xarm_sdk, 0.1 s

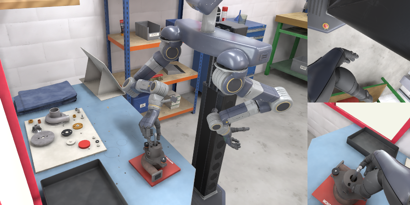R 349 93 158, -6 32 -94, 95 32 4, 21, tips 15 20 125, 15 70 125, 7 43 73, -10 41 62, -22 40 57. L -147 185 60, -91 39 -14, -2 29 96, 96, tips 15 12 123, 21 -106 124, 4 -106 125, -13 -107 122, -28 -104 102. Base. Camera 825 841 869, -46 -73 -50, -86 51 3
right.set_servo_cartesian([348.5, 93.0, 157.5, 177.3, -19.0, 109.5])
right.set_gripper_position(186)
right.move_thumb(14.9, 20.4, 124.6)
right.move_index(15.4, 69.8, 125.4)
right.move_middle(6.6, 43.1, 72.8)
right.move_ring(-9.7, 41.1, 62.3)
right.move_little(-21.8, 40.1, 57.2)
left.set_servo_cartesian([-147.5, 185.0, 59.7, 98.3, -14.7, -115.3])
left.set_gripper_position(850)
left.move_thumb(15.1, 12.0, 123.1)
left.move_index(21.1, -105.7, 124.2)
left.move_middle(4.0, -106.2, 125.3)
left.move_ring(-12.5, -106.9, 121.5)
left.move_little(-28.1, -104.4, 102.2)
base.move(0.0, 0.0, 0.0)

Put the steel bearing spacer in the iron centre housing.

right.set_servo_cartesian([357.8, 65.4, 179.1, 177.3, -19.0, 109.0])
right.set_gripper_position(165)
right.move_thumb(14.9, 23.4, 124.6)
right.move_middle(6.6, 43.2, 73.5)
right.move_ring(-9.7, 41.1, 64.3)
right.move_little(-21.6, 40.4, 57.5)
left.set_servo_cartesian([-147.4, 184.9, 59.8, 98.2, -14.7, -115.3])
base.move(0.0, -0.1, 0.0)
